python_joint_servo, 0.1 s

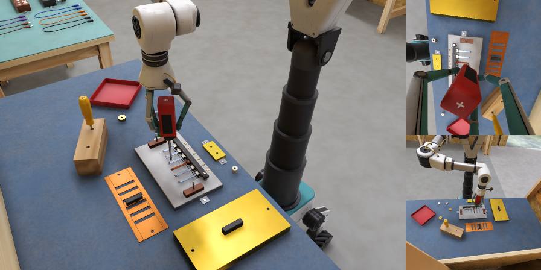R joints 83 29 -94 107 81 -85 109, 543 -39 201, 2 -1 -100, 86 -50 2, 24, tips 0 -43 198, 2 6 199, -4 5 198. Torso joints 535. Base. Camera 885 592 808, -45 -59 -67, -79 61 0
arm.servo_j([1.448, 0.505, -1.641, 1.873, 1.406, -1.492, 1.909])
arm.gripper.move(0.024)
arm.move_thumb(0.000, -0.043, 0.198)
arm.move_index(0.002, 0.006, 0.199)
arm.move_middle(-0.004, 0.005, 0.198)
torso.move(0.535)
base.move(0.000, 0.000, 0.000)

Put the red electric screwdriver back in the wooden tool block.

arm.servo_j([1.469, 0.569, -1.625, 1.747, 1.442, -1.486, 1.700])
arm.gripper.move(0.055)
arm.move_thumb(0.000, 0.002, 0.184)
arm.move_index(-0.045, -0.027, 0.162)
arm.move_middle(0.043, -0.024, 0.163)
torso.move(0.537)
